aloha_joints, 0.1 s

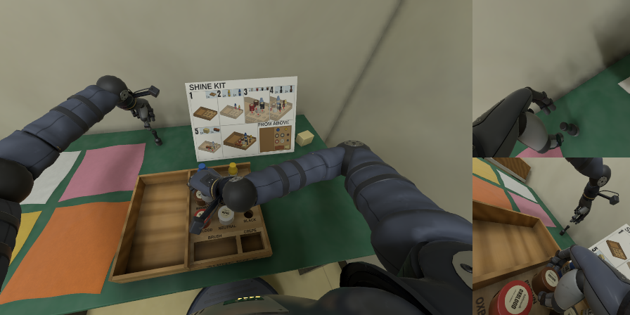R joints 66 29 -91 132 18 -75 71, 409 37 60, 20 13 -97, 79 56 24, 42, tips 16 15 124, 23 72 125, 6 72 125, -10 43 56, -22 42 51. L joints 82 28 -76 59 59 -63 34, 750 211 117, 0 0 -100, -100 0 0, 43, tips 15 -18 125, 24 -76 125, 6 -75 125, -10 -40 67, -21 -40 59. Torso joints 632. Base. Head -12 49. Camera 127 -17 541, 65 -14 -75, -21 -98 0
[1.424, 0.493, -1.335, 1.038, 1.031, -1.091, 0.594, 0.44, 0.015, -0.018, 0.125, 0.024, -0.076, 0.125, 0.006, -0.075, 0.125, -0.010, -0.040, 0.067, -0.021, -0.040, 0.059, 1.154, 0.506, -1.595, 2.297, 0.318, -1.310, 1.246, 0.44, 0.016, 0.015, 0.124, 0.023, 0.072, 0.125, 0.006, 0.072, 0.125, -0.010, 0.043, 0.056, -0.022, 0.042, 0.051, 0.632, 0.000, 0.000, 0.000, -0.213, 0.849]

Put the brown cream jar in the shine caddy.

[1.424, 0.493, -1.335, 1.039, 1.031, -1.091, 0.594, 0.44, 0.015, -0.018, 0.125, 0.024, -0.075, 0.126, 0.006, -0.075, 0.126, -0.010, -0.040, 0.067, -0.021, -0.039, 0.059, 1.146, 0.505, -1.599, 2.294, 0.306, -1.308, 1.248, 0.28, 0.017, 0.030, 0.122, 0.022, 0.064, 0.124, 0.007, 0.066, 0.124, -0.010, 0.043, 0.056, -0.021, 0.042, 0.051, 0.632, 0.000, 0.000, 0.000, -0.213, 0.849]
